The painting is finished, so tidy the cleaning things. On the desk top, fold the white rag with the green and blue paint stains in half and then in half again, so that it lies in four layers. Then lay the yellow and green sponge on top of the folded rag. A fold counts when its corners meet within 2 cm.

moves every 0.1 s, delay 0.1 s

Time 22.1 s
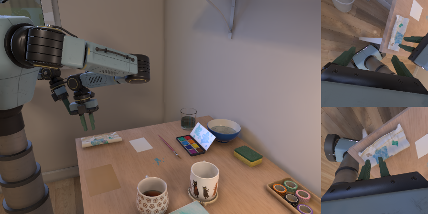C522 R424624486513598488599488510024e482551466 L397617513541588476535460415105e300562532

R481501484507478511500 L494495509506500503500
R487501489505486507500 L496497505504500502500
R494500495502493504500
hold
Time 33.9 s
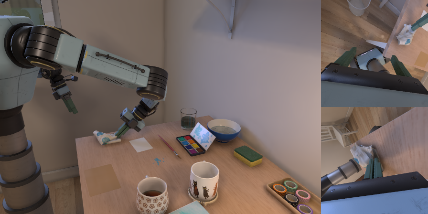C522 R454634493429570487569572512002e497556438 L401617514536593494557473422086e308564532

L526508491503471506486
L526508491503470506500
L525507491503470506488
L524507491504470506500
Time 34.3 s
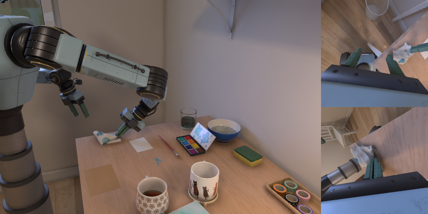C522 R454634493429570487569572512002e497555438 L412621511525596512587483454060e327571527

L524507490504470506489
L524507490503470506500e550502482
L524507490503470506489e551489487
L523506491503472506500e550483487
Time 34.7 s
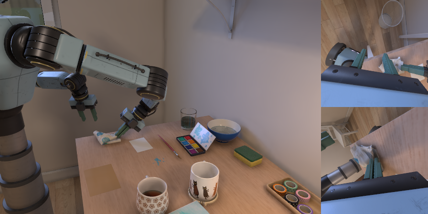C522 R454634493429570487569572512002e497556438 L421623507510597524599493491042e343574521

L521505491503475505496e544483485
L515504492502481504500e533485488
L510503495501487502500e522488493
Le510494497
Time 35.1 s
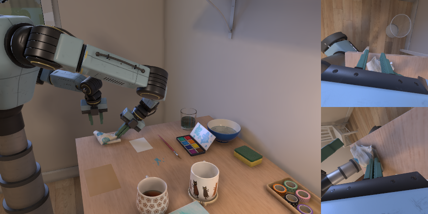C522 R454635493429570487569572512002e497555438 L429626503493596528597500524034e362567515

L501500500500498500500
hold
hold
L501507498498501499500
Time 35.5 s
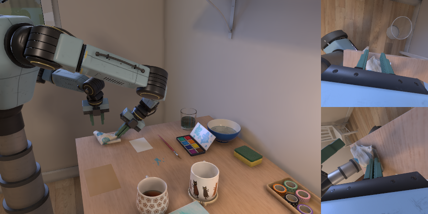C522 R454634493429570487569572512002e497555438 L430626503492596528596500528034e365565514

L502515497496500498496
L503521496495500499500
L503523494495500499500
L503518494
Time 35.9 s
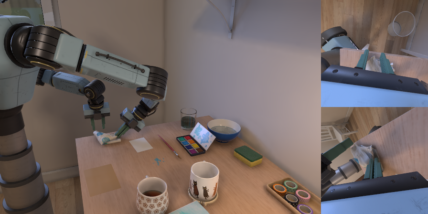C522 R454634493429570487569572512002e497555438 L431634501493597522596500527030e364568512

L502510496499500499486
L501504498
L500502499500501500484
L500500500
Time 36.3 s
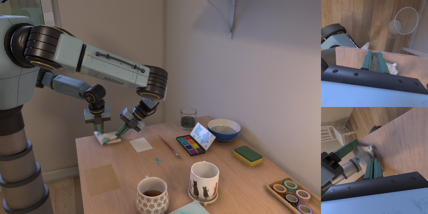C522 R454634493429570487569572512002e497555438 L431637500494598521596500527002e364569511

L501499500500500500500
hold
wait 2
L500499500
L500497500500500498500
